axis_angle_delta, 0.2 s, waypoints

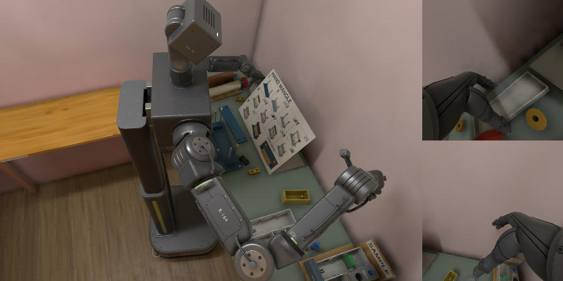R 552 -281 1320, 9 42 -90, 100 -3 8, 81, tips 13 -11 103, 20 89 104, 5 90 105, -9 34 56, -18 32 50. L 462 510 898, 1 1 -100, -97 -25 -1, 80, tips 13 7 104, 20 -86 105, 5 -85 105, -8 -33 55, -18 -33 50. Base. Camera 65 -600 2050, 8 55 -83, 100 -9 3

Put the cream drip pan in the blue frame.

right position: 0.0 0.0 0.0; thumb: 0.0 0.0 0.0; index: 0.0 0.0 0.0; ring: 0.0 0.0 0.0; little: 0.1 0.0 0.0
left position: 0.0 0.0 -0.2; rotation: -0.28 0.96 0.05 0.5; gripper: 8.0; thumb: 0.0 0.0 0.0; index: 0.0 0.0 0.0; middle: 0.0 0.0 0.0; ring: 0.0 0.0 0.0; little: 0.0 0.0 -0.1
base: 0.0 0.0 0.0
